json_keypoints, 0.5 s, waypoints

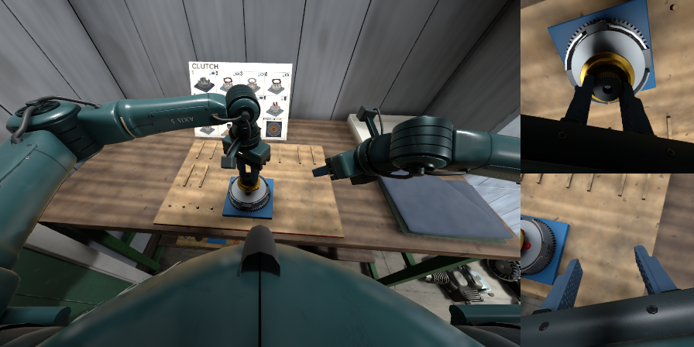R 407 -177 172, 54 21 -82, 35 -94 -1, 63. L 427 32 123, 1 -1 -100, 54 84 0, 31. Base. Head 0 49. Camera 108 -1 496, 66 0 -75, 0 -100 0
{"right": {"points": [342.2, -201.5, 269.8, 392.7, -137.8, 172.2, 421.6, -215.9, 171.7]}, "left": {"points": [426.0, 32.6, 242.6, 440.6, 53.3, 122.6, 412.8, 10.5, 122.7]}, "base": [0.0, 0.0, 0.000], "head": [-0.002, 0.851]}

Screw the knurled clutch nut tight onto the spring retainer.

{"right": {"points": [342.0, -201.0, 270.0, 392.6, -137.4, 172.4, 421.4, -215.5, 171.9]}, "left": {"points": [424.9, 33.6, 242.6, 446.6, 65.0, 122.9, 404.7, 2.8, 122.4]}, "base": [-0.2, 0.0, 0.000], "head": [0.000, 0.851]}
